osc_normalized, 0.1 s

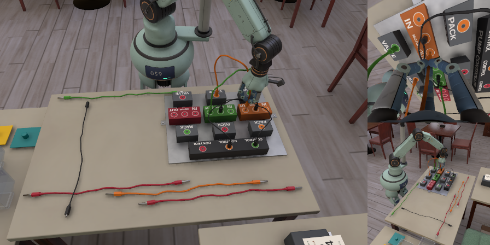R 346 387 118, -10 -2 -100, 75 -66 -6, 2, tips 0 -9 147, 8 3 146, -9 6 147. Base. Camera 1131 138 884, -65 -1 -76, -3 100 1

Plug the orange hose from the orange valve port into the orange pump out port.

[0.000, 0.000, -0.013, 0.000, 0.000, 0.000, 0.87, 0.000, 0.000, 0.000, 0.000, 0.000, 0.000, 0.000, 0.000, 0.000, 0.000, 0.000, 0.000]
